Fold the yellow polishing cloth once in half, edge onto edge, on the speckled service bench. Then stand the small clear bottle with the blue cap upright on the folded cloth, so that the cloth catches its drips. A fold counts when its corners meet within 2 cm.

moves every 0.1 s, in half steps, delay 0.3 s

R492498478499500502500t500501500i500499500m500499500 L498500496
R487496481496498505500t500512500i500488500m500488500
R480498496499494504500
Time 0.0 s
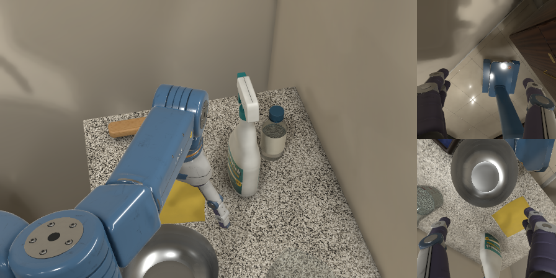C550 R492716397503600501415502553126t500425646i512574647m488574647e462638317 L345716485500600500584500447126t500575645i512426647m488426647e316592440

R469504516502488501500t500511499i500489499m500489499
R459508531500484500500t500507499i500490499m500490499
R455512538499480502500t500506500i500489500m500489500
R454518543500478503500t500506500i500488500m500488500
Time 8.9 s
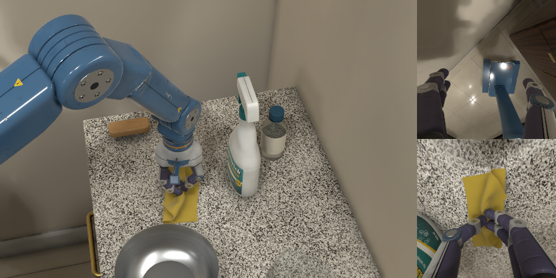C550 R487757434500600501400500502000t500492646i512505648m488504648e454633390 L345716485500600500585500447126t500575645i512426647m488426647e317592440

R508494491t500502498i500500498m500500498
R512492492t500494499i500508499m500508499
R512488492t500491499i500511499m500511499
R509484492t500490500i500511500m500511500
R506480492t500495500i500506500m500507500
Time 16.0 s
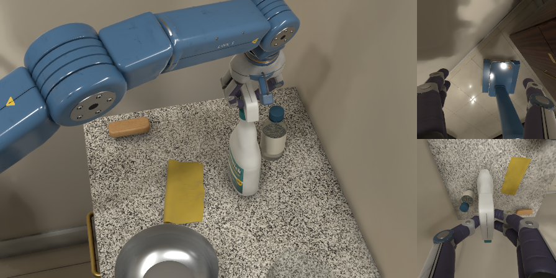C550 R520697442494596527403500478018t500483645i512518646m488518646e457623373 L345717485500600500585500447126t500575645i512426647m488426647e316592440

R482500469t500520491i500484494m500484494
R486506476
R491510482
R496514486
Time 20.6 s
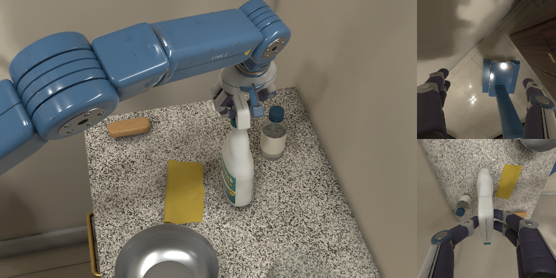C550 R515696434493596528402500478018t500482644i512517646m488516646e457618362 L345716485500600500584500447126t500575645i512426647m488426647e316592440

R495502488
R495498488
hold
hold
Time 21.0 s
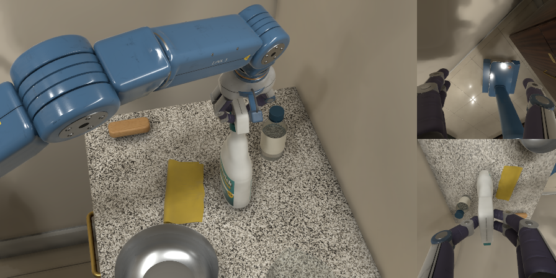C550 R515699434493596527402500478018t500482644i512517646m488516646e457618362 L345716485500600500585500447126t500575645i512426647m488426647e316592440

hold
R495498491t500513495i500489496m500489496
Rt500499500i500499500m500499500
Rt500498500i500502500m500502500
R496498489499502502500t500497500i500504500m500504500
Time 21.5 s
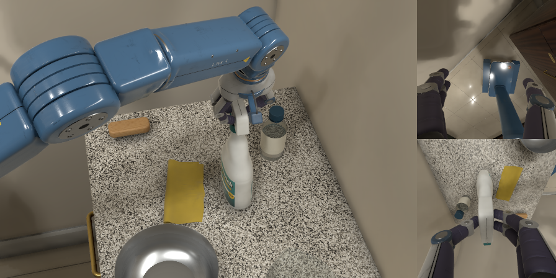C550 R515699433494596527402500478018t500482644i512517646m488516646e457618362 L345716485500600500585500447126t500575645i512426647m488426647e316592440

Rt500490500i500513500m500513500
Rt500474500i500524500m500525500
Rt500471500
Rt500481500i500514500m500514500
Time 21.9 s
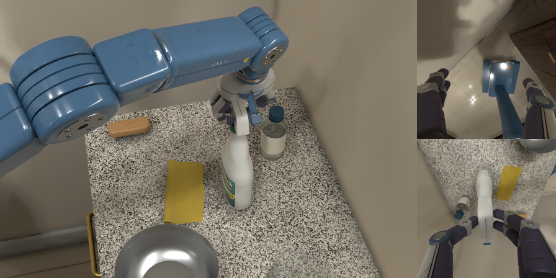C550 R515699433493596527402499478025t500478644i512520646m488519646e457618362 L345716485500600500585500447126t500575645i512426647m488426647e316592440

Rt500497500
Rt500504500
R498496490
R496492489
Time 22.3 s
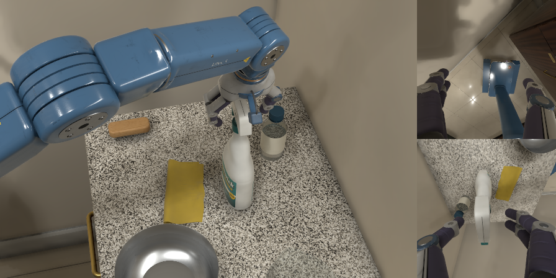C550 R515699433493596527402499478074t500451645i512542646m488542646e457618362 L345716485500600500585500447126t500575645i512426647m488426647e316592440

R496482492501506498500t500502501
R497472500503516497500
R497458516505530494500
R495442535508540494500
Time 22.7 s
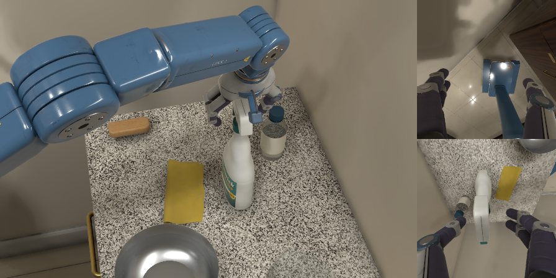C550 R515698433494596528402499479070t500455645i512542646m488542646e457618361 L345716485500600500585500447126t500575645i512426647m488426647e316592440

R495436550509546492500
R494446560509548492500
R496464564510548491500
R496482564510546491500
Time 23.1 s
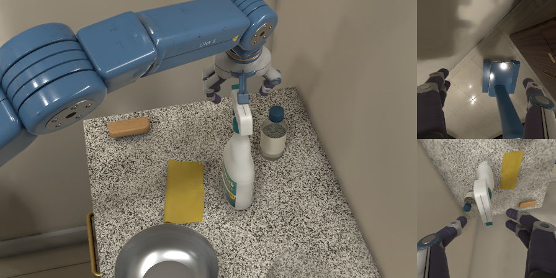C550 R515689440504595532400504501069t500456646i512542646m488542646e454614362 L345716485500600500585500447126t500575645i512426647m488426647e316592440

R496498561510546491500
R495512559510548491500
R496526554512548492500
R497538550512548492500
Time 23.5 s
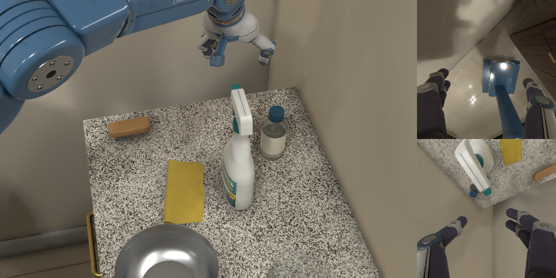C550 R515683457523591534408509538069t500456646i512542646m488542646e445609374 L345716485500600500585500447126t500575645i512426647m488426647e317592440

R500550544510548491500
R502558538510548491500
R503568531510548491500
R503572521510548491500
